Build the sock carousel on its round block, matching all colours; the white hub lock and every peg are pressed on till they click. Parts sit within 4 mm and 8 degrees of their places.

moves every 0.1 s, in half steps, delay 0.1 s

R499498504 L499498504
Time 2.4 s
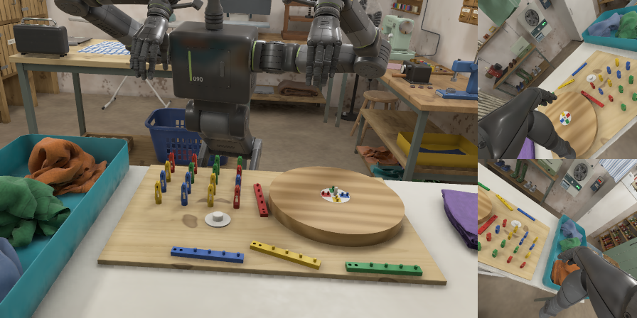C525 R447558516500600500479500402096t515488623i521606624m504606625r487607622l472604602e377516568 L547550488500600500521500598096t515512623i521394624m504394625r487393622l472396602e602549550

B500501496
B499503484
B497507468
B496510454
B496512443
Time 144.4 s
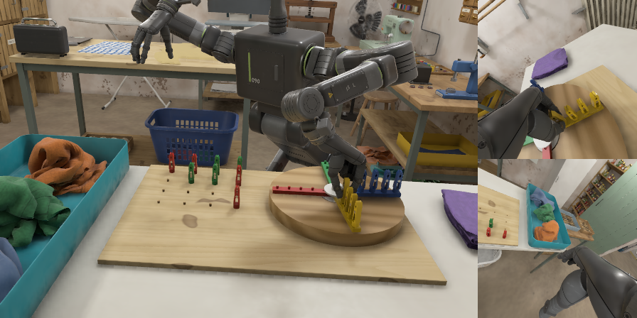C525 R438558560500600500438500422096t515488623i521606624m504606625r487607622l472604602e415529646 L564605443504599485400503491000t515465624i516445625m507455563r490458556l478459551e597542494

hold
hold
hold
L499504502502504501500
L499498502502510501500
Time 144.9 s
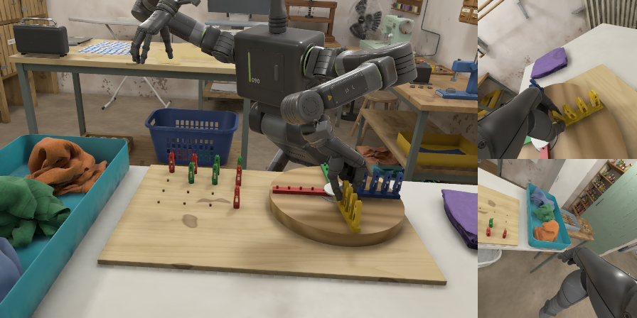C525 R438558560500600500438500422096t515488623i521606624m504606625r487607622l472604602e415529646 L564607443504599485400503491000t516465624i516445625m507455563r490458556l478459551e596543494

L499496502
hold
hold
L499496502500504500500
L499496502500508500500
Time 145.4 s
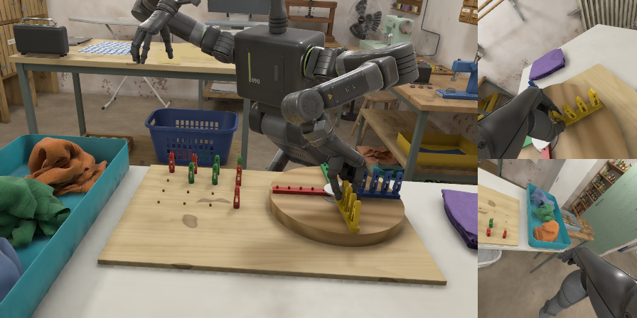C525 R438558560500600500438500422096t515488623i521606624m504606625r487607622l472604602e415529646 L564606443503599486400503496000t516465624i516445625m507455563r490458556l478459551e597542494

L499496502
hold
hold
L499494502
L499492502
hold
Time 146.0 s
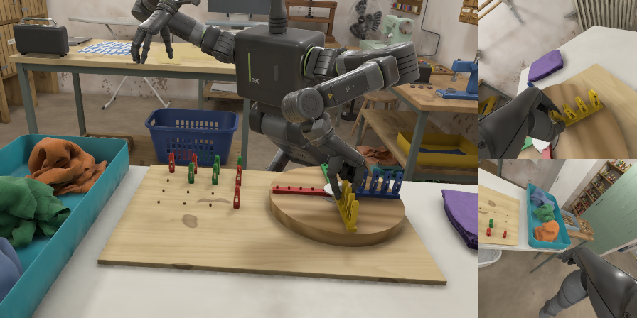C525 R438558560500600500438500422096t515488623i521606624m504606625r487607622l472604602e415529646 L563606443503599486400503499000t516465624i516445625m507455563r490458556l478459551e598542494

hold
L501496503
Li502512496r500499499
hold
hold
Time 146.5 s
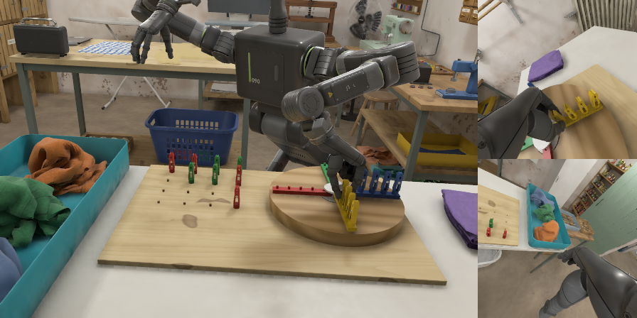C525 R438558560500600500438500422096t515488623i521606624m504606625r487607622l472604602e415529646 L563605443503599486400503499000t516465624i516444626m507455563r490457556l478459551e598542494

hold
L499500502
L499504502
hold
hold
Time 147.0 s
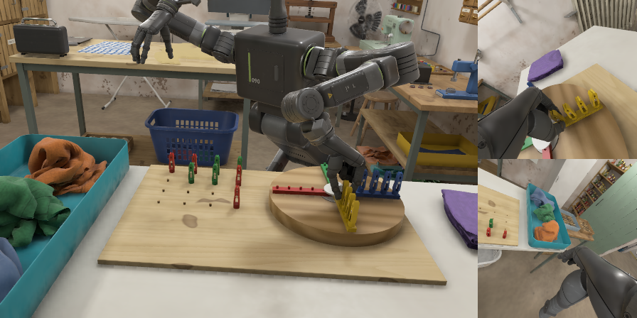C525 R438558560500600500438500422096t515488623i521606624m504606625r487607622l472604602e415529646 L563606443503599486400503499000t516464624i516444626m507455563r490457556l478459551e598542494

hold
L501498503t502488496i502511496
Lt501495498i501505498
L501496503t500501500i500499500
hold
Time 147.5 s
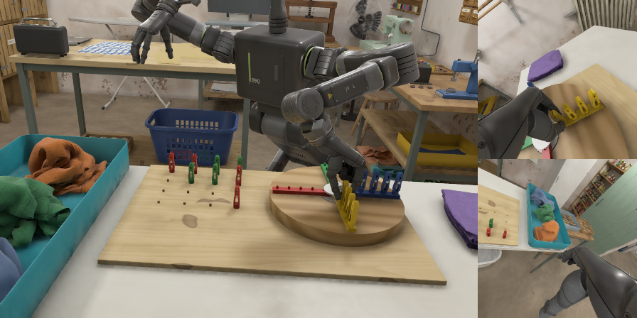C525 R438558560500600500438500422096t515488623i521606624m504606625r487607622l472604602e415529646 L563606443503599486400503499001t516465624i516444626m507455563r490457556l478459551e598542494

Lt500501500i500498500
Lt500502500i500498500
Lt500504500i499496500
Lt500510500i499489500m500501505r500502504l500500503
Lt500513500i499486500m500501504r500501504l500501503
Lt500509500m499501508r500502507l501502506
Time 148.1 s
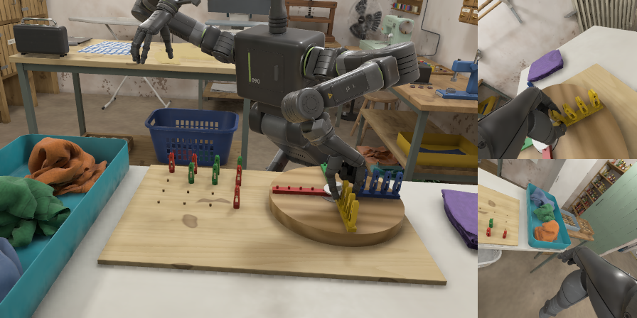C525 R438558560500600500438500422096t515488623i521606624m504606625r487607622l472604602e415529646 L563606443503599486400503499012t515473624i515436626m507456565r490458558l478459552e598542494

hold
Lm500500506r500500504l500500503
Lm500500503r500500502l500500502
Lm500500502r500500502l500500502
Lm500500502
Lr500500502
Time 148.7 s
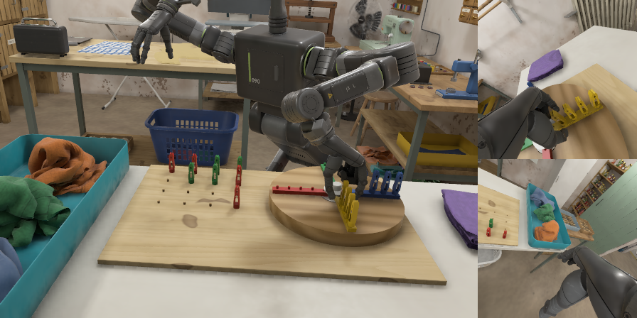C525 R438558560500600500438500422096t515488623i521606624m504606625r487607622l472604602e415529646 L563606443503599486400503499022t515479624i515427626m506457574r490459565l479461559e598542494

hold
L499494502
L499492502
L499482502
L501472503
L501456503e500482504
L501442503e501476507
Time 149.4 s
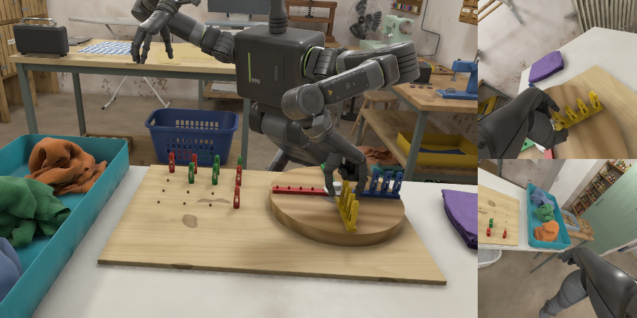C525 R438558560500600500438500422096t515488623i521606624m504606625r487607622l472604602e415529646 L563603443503599486400503499022t515479624i515427626m506457574r490459566l479460559e598541494

L501450520504510500500e513474512
L500474543510524502500e533490513
L500504558516534502500e544504514
L499522560519536501500e537508511
L500530548517530500500e526512506
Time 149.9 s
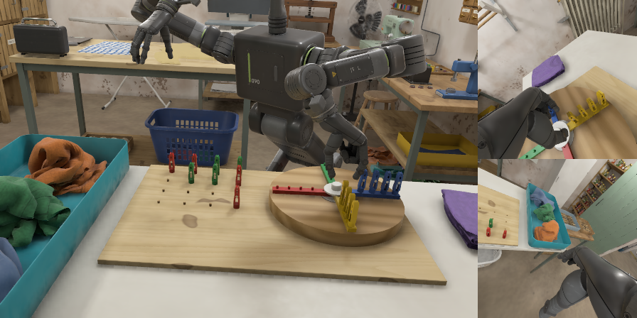C525 R438558560500600500438500422096t515488623i521606624m504606625r487607622l472604602e415529646 L563596449500600491401501512022t515479624i515427626m506457574r490459566l479460559e604538497

L499528534511520500500
L499520519504510500500
hold
hold
hold
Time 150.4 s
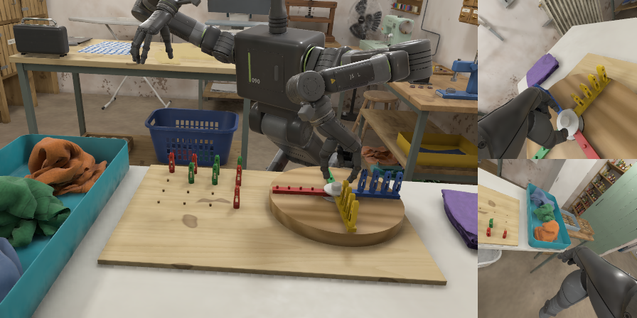C525 R438558560500600500438500422096t515488623i521606624m504606625r487607622l472604602e415529646 L563602457500600500404500528022t515479624i515427626m506457574r490459566l479460559e608540498

L501512503t500496500i500505500
L500526500t500495500i500506500
L500526500i500506500
L500514500500500500500t500496500i500507499
Lt499497500i500507499
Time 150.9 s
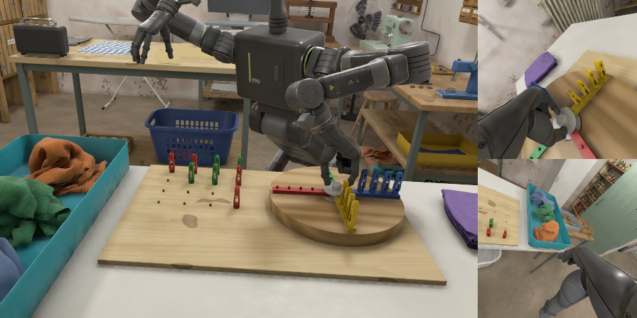C525 R438558560500600500438500422096t515488623i521606624m504606625r487607622l472604602e415529646 L563606457500600500404500528015t515475624i515432626m506457574r490459566l479460559e607542497

Lt499496500i500506500
Lt500496500
Lt500498499i500502499
Lt501492498i502509497m500500498r500500498l500500499
Lt501485496i502515495m500500497r500500497l500500497
L499498502t502484495i503516494l501500497
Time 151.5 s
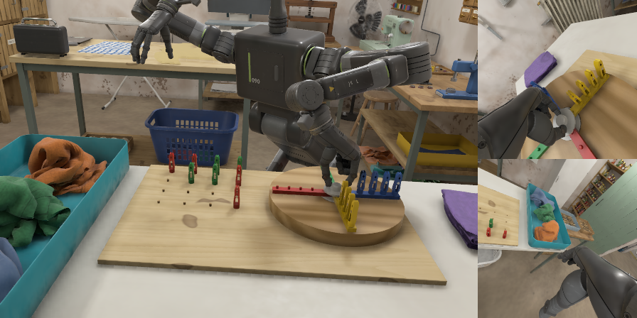C525 R438558560500600500438500422096t515488623i521606624m504606625r487607622l472604602e415529646 L563607457500600500404500528009t515472624i516438625m506457573r490459565l479460558e607542497

L497498501t502483495m500500497r500500497
Lt502483495i503516494m500500497r500500497l501499498
L497498501i502516495m500500497l500500498
L497498501m500500497r500500497l500500498
Lm500500497l500500498
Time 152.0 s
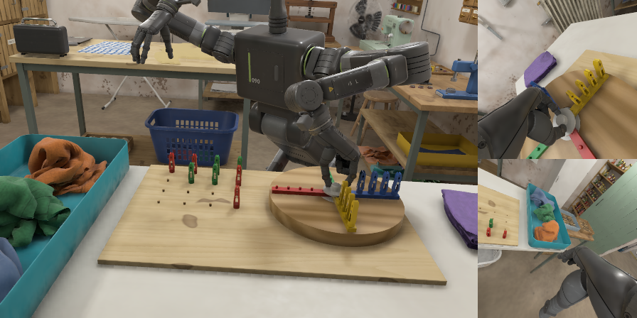C525 R438558560500600500438500422096t515488623i521606624m504606625r487607622l472604602e415529646 L563607456500600500404500528009t515471624i516438625m507456569r491459561l479460555e607542497

Lm500500497r499500497l500499498
hold
Lm500500497r500499498l500499498
L501496503
hold
L501490503m500499498r499499499l500499499
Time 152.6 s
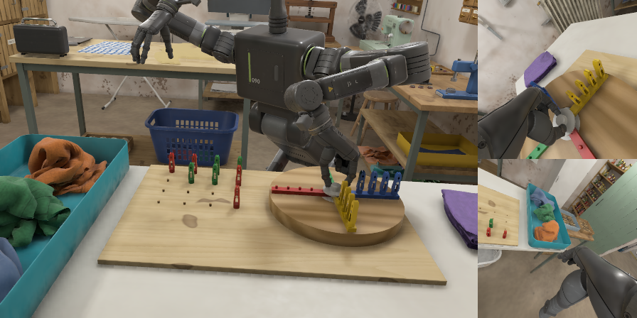C525 R438558560500600500438500422096t515488623i521606624m504606625r487607622l472604602e415529646 L563606456500600500404500528009t515471624i515438625m507456564r490459557l478459552e607542497

L501484503
L501478503
L501478503r500499499
L501480503
hold
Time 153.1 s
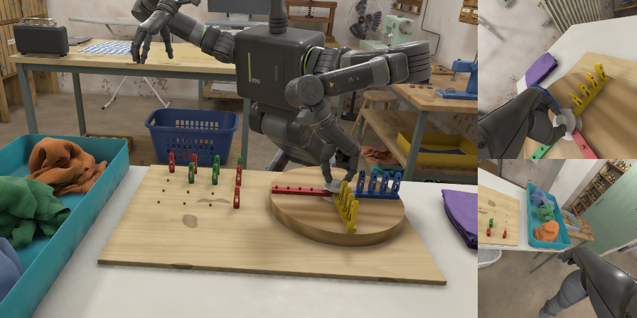C525 R438558560500600500438500422096t515488623i521606624m504606625r487607622l472604602e415529646 L563603457500600500404500528009t515471624i515438625m507455562r490458556l478458551e607541497

hold
hold
L499500502499500497500
L499504502
L499508502499500497500
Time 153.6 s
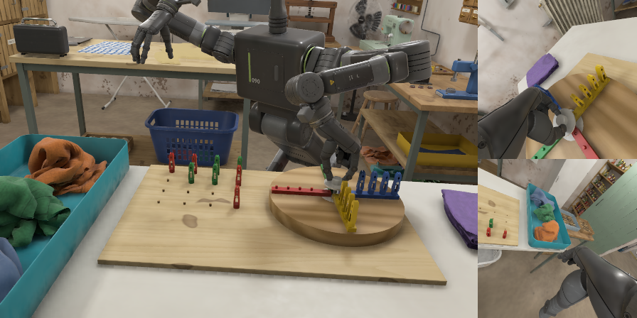C525 R438558560500600500438500422096t515488623i521606624m504606625r487607622l472604602e415529646 L563603457501600499404501528009t515471624i515438625m507455562r490457556l478458551e607541497

L499510502
L499514502
L501516503
L501518503e493502497
L501518503e494500498
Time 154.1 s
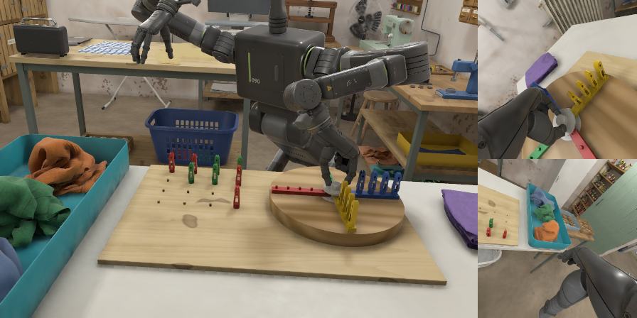C525 R438558560500600500438500422096t515488623i521606624m504606625r487607622l472604602e415529646 L563607457502600499404502527009t515471624i515438625m507455562r490457556l478458551e606542497

L499516502
L501520503
hold
hold
L502518501
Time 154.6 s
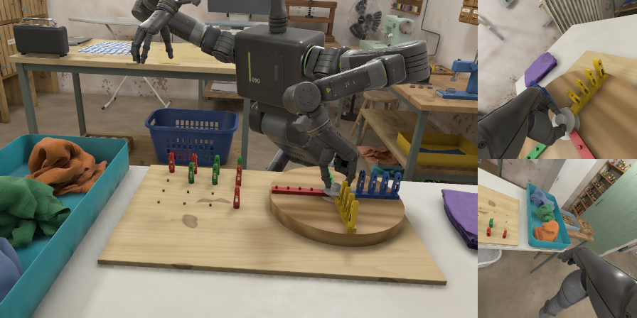C525 R438558560500600500438500422096t515488623i521606624m504606625r487607622l472604602e415529646 L563607457502600498404502527009t515470624i515438625m507455562r490457556l478458551e606542497

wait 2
L502506501t500492498i501509497
L502498501t499500500i500501500
L502496501t500501500i500499500
Lt500501500i500498500
L501496503t501502500i500498500
